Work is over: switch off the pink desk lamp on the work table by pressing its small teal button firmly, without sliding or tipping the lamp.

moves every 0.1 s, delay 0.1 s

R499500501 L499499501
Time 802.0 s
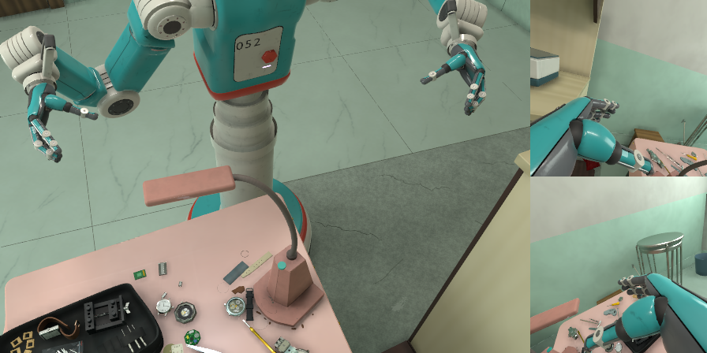C551 R437620367585535460457501410064t510492581i514569582m503570583r492570580l481569568e431650426 L572618387429533437435504576064t510508581i514431582m503430583r492430580l481431568e581616476

Rt505502501i500502499m500501500
Rt524517500i501506497m500506499r500503499
Rt538538491i502516491m500515497r499509497l498503498
Rt534555478i503520486m500522492r498519490l496506496
Rt509559469i503518485m500523487r497521487l493511491
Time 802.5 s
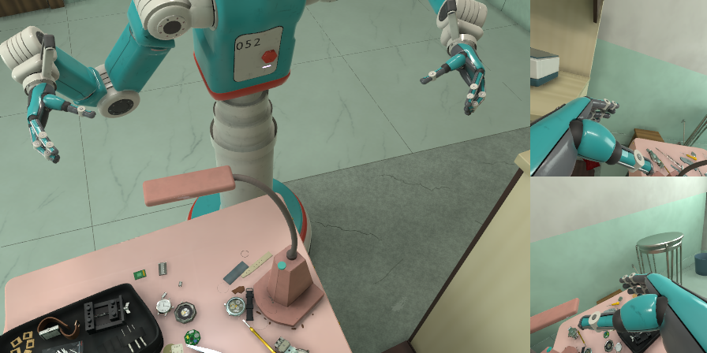C551 R436620367585535460457501410060t533507582i515576579m503576582r492573579l481569567e431650426 L571618387429533437435504576064t510508581i514431582m503430583r492430580l481431568e581616476

Rt492543475m500513491l494510490
Rt486522488i501505495m500507494r499506495l497504495
Rt491507498i499498502
Rt495497504i495483514m500486509r500493506l499500499
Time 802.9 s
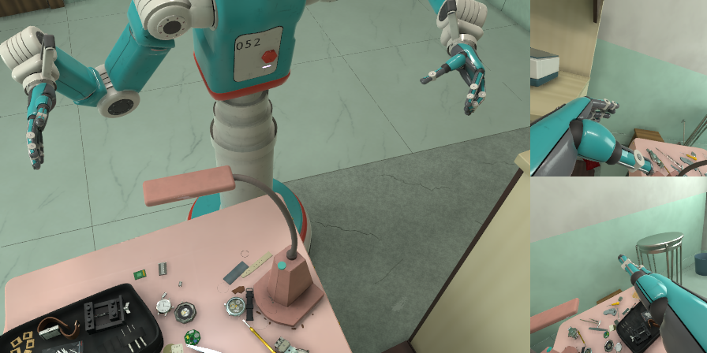C551 R436620367585535460457501410023t546563551i518593565m502597571r489594567l475579559e431650426 L571618387429533437435504576064t510508581i514431582m503430583r492430580l481431568e581616476

Rt494486508i494461520m500454511r501464513l501485508
Rt488477507i495446514m501435490r504439497l507459504
Rt480471501i498456505m502448471r505443472l510450485
Rt482476496i500475499m502475471r502468465l508465471
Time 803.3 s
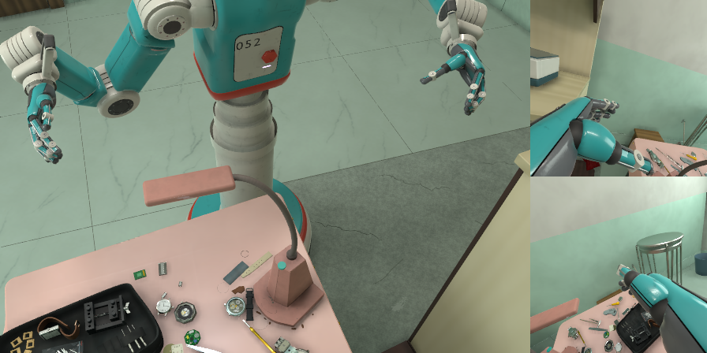C551 R436620367585535460457501410000t536559557i512569582m502568583r489572579l475570566e431650426 L571618387429533437435504576064t510508581i514431582m503430583r492430580l481431568e581616476

Rt487484497l505487475
Rm500499495l502499489
Rt497497498i500497499m500499497r500500497l501500497
R504502501498499502500i500497499
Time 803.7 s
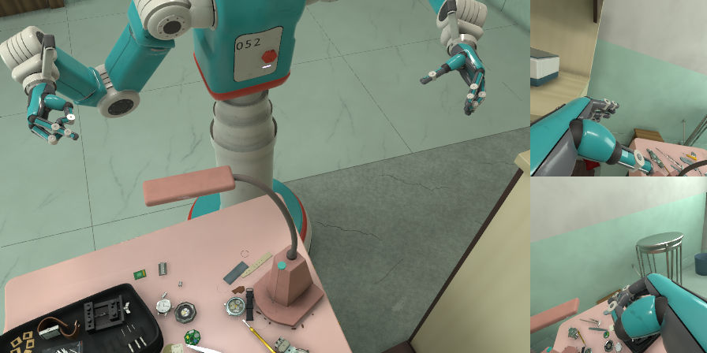C551 R436620367585535460457501410000t516531555i511535583m504529552r493526545l485525541e431650426 L571618387429533437435504576064t510508581i514431582m503430583r492430580l481431568e581616476

R510507501495498504500t499499499l500500499
R516513502492496507500t499499499
R521518502490495510500t499500499
R524521502489495511500
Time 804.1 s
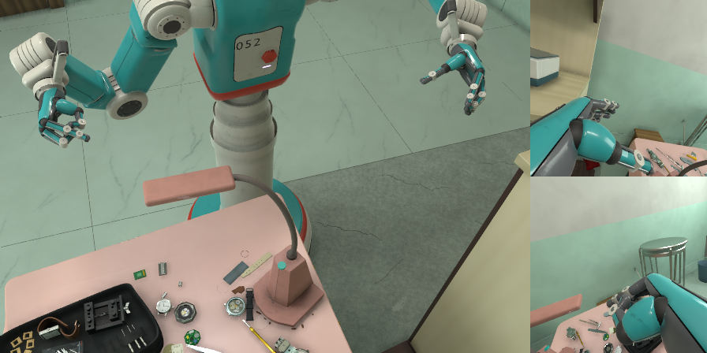C551 R439622367584537460459495409000t515529554i511531582m504528550r493526543l485525540e435652427 L571618387429533437435504576064t510508581i514431582m503430583r492430580l481431568e581616476

R525523502488494512500
R526524501487493513500
R526525500487494513500
R528524501487494512500e526501518
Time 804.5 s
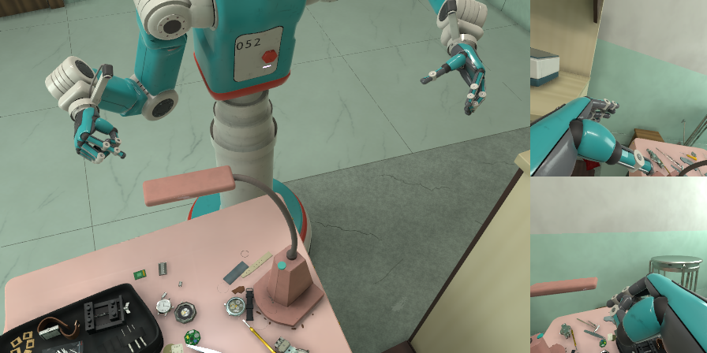C551 R451633368580545460471470409000t514529553i511531582m504528549r493526543l485525539e449657432 L572618387429533437435503576064t510508581i514431582m503430583r492430580l481431568e581616476

R529523501488493512500e517497523
R529523501488493513500e510495522
R528522499487494513500e506495518
R528522498487494512500e501496514
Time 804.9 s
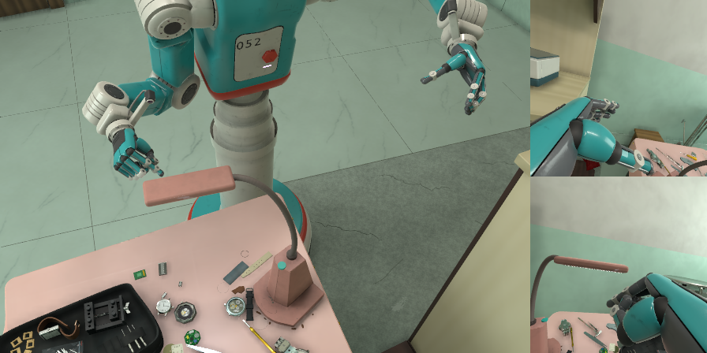C551 R464643368575551458487450414000t514529553i511531582m504528549r493526543l485525539e457657441 L572618387429532437435504576064t510508581i514431582m503430583r492430580l481431568e581616476

R528521497487494512500e497496509
R529520495487494513500e493498503
R529519494487494513500e491500497
R528518493488493513500e489502492
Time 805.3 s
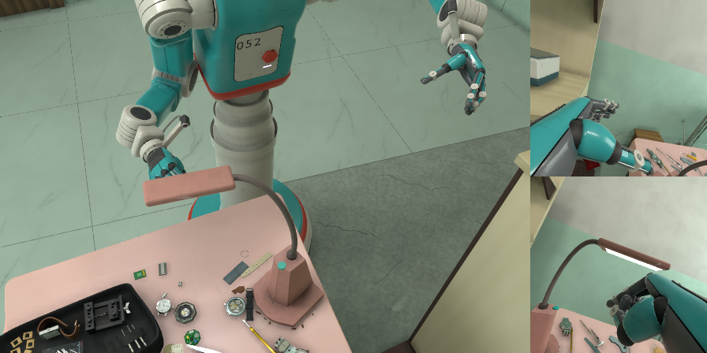C551 R476652366569556454504434425000t514529553i511531582m504528549r493526543l485525539e457655446 L572618387429532437435504576064t510508581i514431582m503430583r492430580l481431568e581616476

R528517491488493513500e488503486
R528516489487494512500e488504481
R528514487487494512500e489505476
R526511486488494512500e491505473
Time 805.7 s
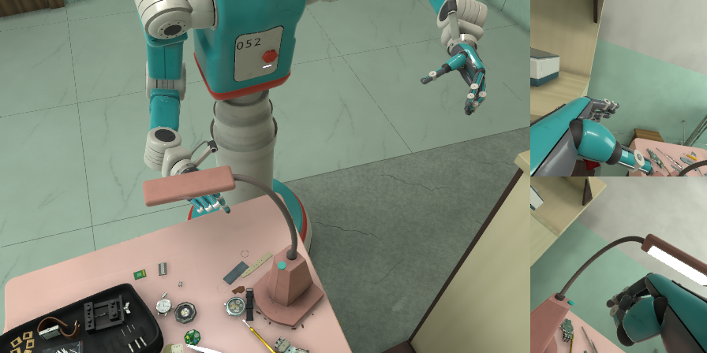C551 R489660362563559449524424440000t514529553i511531582m504528549r493526543l485525539e452656441 L572618387429532437435503576064t510508581i514431582m503430583r492430580l481431568e581616476

R523509486489495511500e495504472
R519507486491496508500e497503474
R516505487494497505500e498502476
R511502491497498503500e499501482
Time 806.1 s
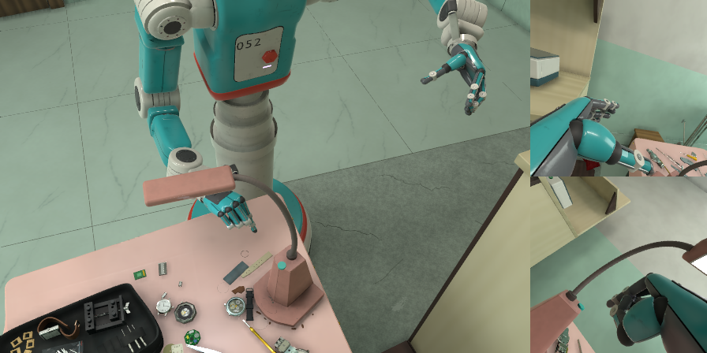C551 R499664355557560444540420455000t514529553i511531582m504528549r493526543l485525539e449658430 L572618387429532437435503576064t510508581i514431582m503430583r492430580l481431568e581616476

R504500496
hold
hold
hold
hold
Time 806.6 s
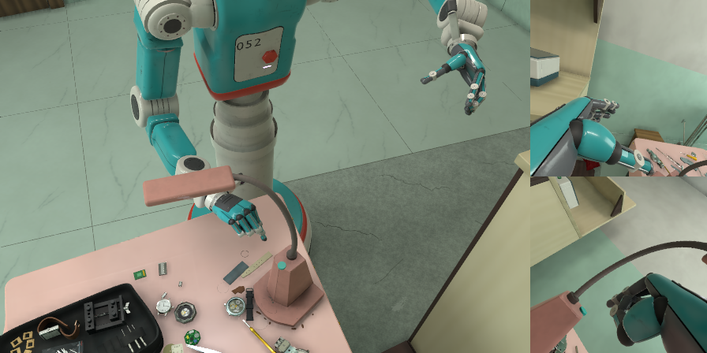C551 R502665353556560444543420458000t514529553i511531582m504528549r493526543l485525539e449658425 L572618387429532437435504576064t510508581i514431582m503430583r492430580l481431568e581616476

R498500501
hold
hold
R499499500
R503501497
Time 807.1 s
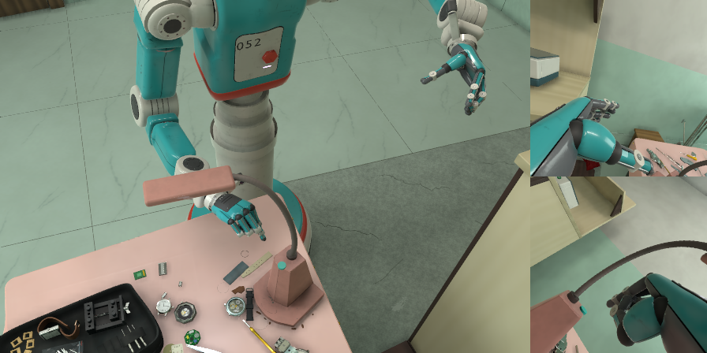C551 R502665353557560444543420458000t514529553i511531582m504528549r493526543l485525539e449658426 L572618387429532437435503576064t510508581i514431582m503430583r492430580l481431568e581616476

R507503493
R511505489e508501485
R512507488e506500482
R510509489e507500484
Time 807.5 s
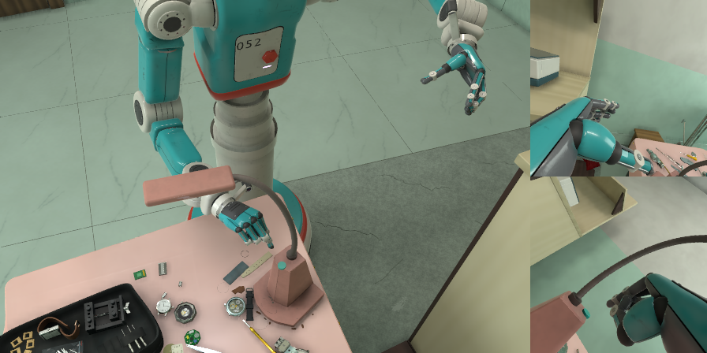C551 R506667349557560444543420458000t514529553i511531582m504528549r493526543l485525539e451658422 L572618387429532437435503576064t510508581i514431582m503430583r492430580l481431568e581616476

R508510492e510501489
R505509495e512501495
R503508497e512501499
R501508499
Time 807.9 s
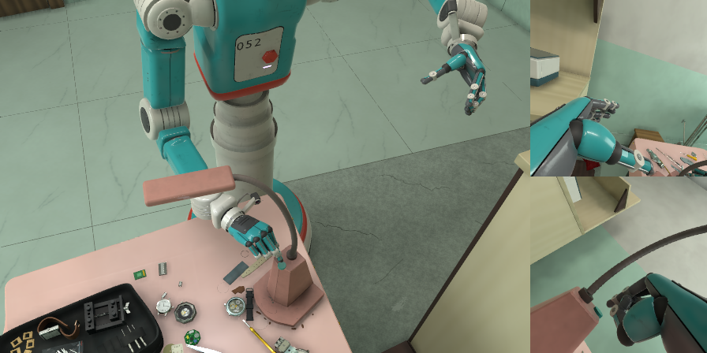C551 R509671346557560444543420458000t514529553i511531582m504528549r493526543l485525539e455659418 L572618387429532437435504576064t510508581i514431582m503430583r492430580l481431568e581616476

R499508501
R497507502
R496506503
hold
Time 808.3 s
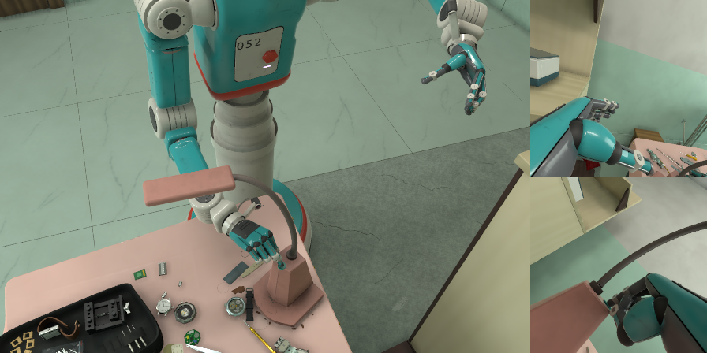C551 R509674346557560444543420458000t514529553i511532582m504528549r493526543l485525539e458659419 L572618387429532437435503576064t510508581i514431582m503430583r492430580l481431568e581616476

hold
R499501501
hold
R499500501i501496499
R500494500i501495499e492499495
R500488500i501495498e485498493
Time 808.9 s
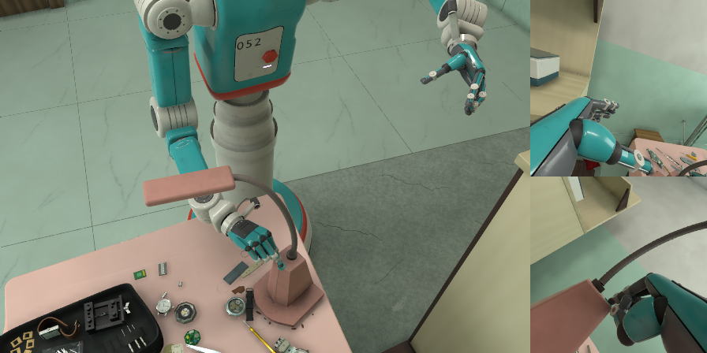C551 R508675347557560444543420458000t514529553i511535583m504528549r493526543l485525539e459659420 L572618387429532437435503576064t510508581i514431582m503430583r492430580l481431568e581616476

R496486503i501494498e481497494
R492486507i500499500
R486486513i500501501
R480486519
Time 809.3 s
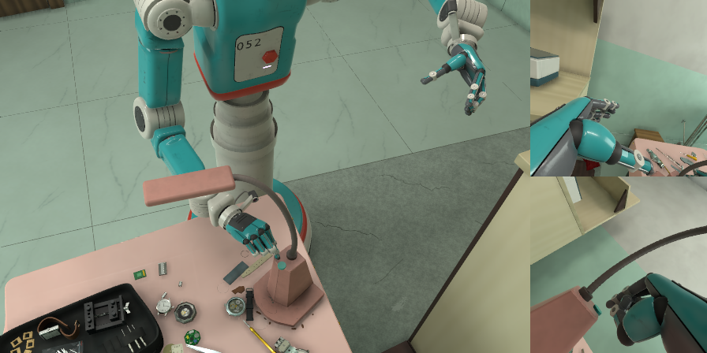C551 R507670348556560444543420458000t514529553i512530582m504528549r493526543l485525539e451658418 L572618387429532437435504576064t510508581i514431582m503430583r492430580l481431568e581616476

R476487525
R473488528
R474491526
R477495522
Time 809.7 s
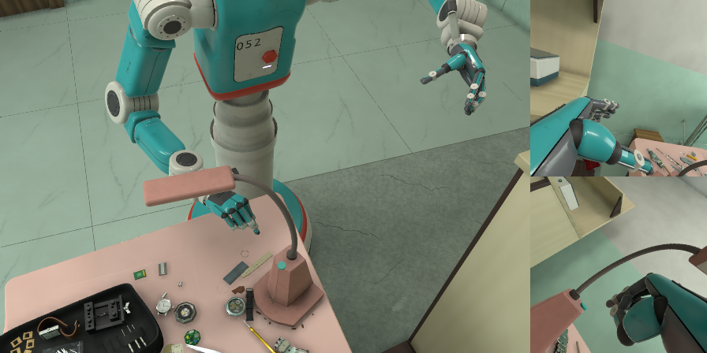C551 R499665356557560444543420458000t514529553i512531582m504528549r493526543l485525539e438654426 L572618387429532437435504576064t510508581i514431582m503430583r492430580l481431568e581616476

R483498517
R488499512
R493500507
hold
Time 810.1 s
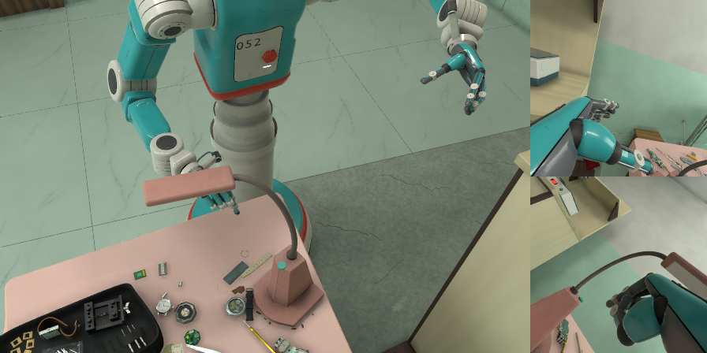C551 R490663365557560444543420458000t514529553i512531582m504528549r493526543l485525539e437652437 L572618387429532437435503576064t510508581i514431582m503430583r492430580l481431568e581616476

hold
R499499500
hold
hold
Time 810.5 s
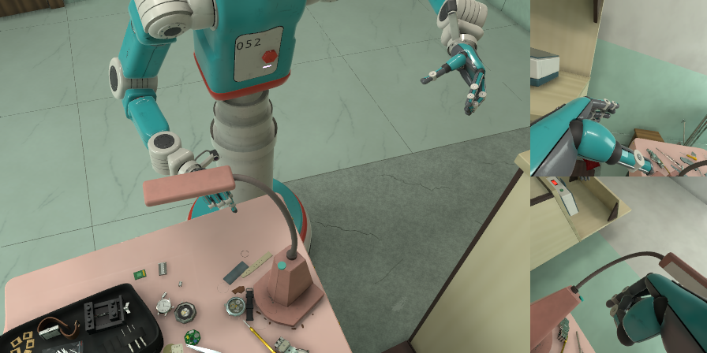C551 R490663365557560444543420458000t514529553i512531582m504528549r493526543l485525539e437652438 L572618387429532437435503576064t510508581i514431582m503430583r492430580l481431568e581616476

hold
hold
hold
hold
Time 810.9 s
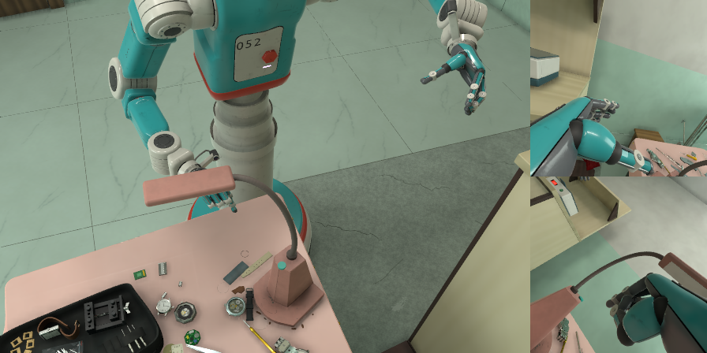C551 R490663365557560444543420458000t514529553i512531582m504528549r493526543l485525539e437652438 L572618387429532437435503576064t510508581i514431582m503430583r492430580l481431568e581616476

hold
hold
hold
hold
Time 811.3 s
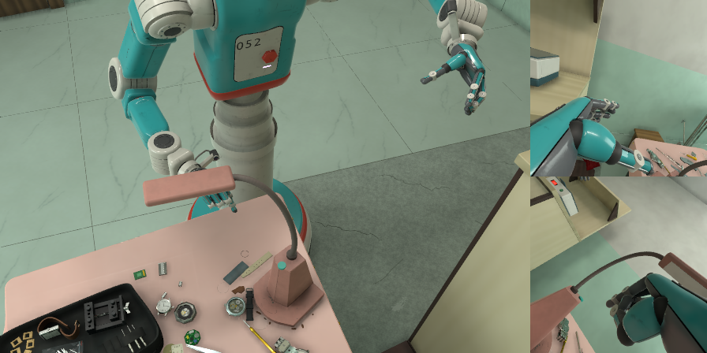C551 R490663365557560444543420458000t514529553i512531582m504528549r493526543l485525539e437652438 L572618387429532437435503576064t510508581i514431582m503430583r492430580l481431568e581616476

done
